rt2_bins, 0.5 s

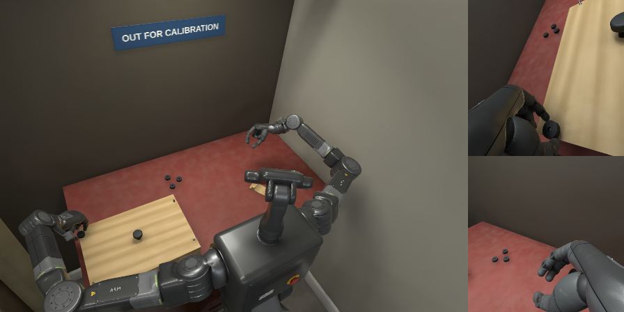R 523 -293 1092, -10 64 -76, 96 25 9, 22, tips 15 28 125, 24 66 125, 6 66 126, -10 41 66, -21 39 60. L 468 497 964, 0 0 -100, -63 78 0, 18, tips 15 -24 124, 15 -70 126, 6 -44 70, -10 -40 64, -21 -40 56. Base. Camera -318 369 2026, 59 -41 -69, -49 -87 9

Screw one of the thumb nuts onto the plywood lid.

0 128 128 128 128 128 128 196 128 128 128 128 128 128 128 128 128 128 128 128 128 128 128 128 129 128 128 129 193 206 128 128 128 128 128 128 128 128 130 128 128 129 128 128 129 128 128 128
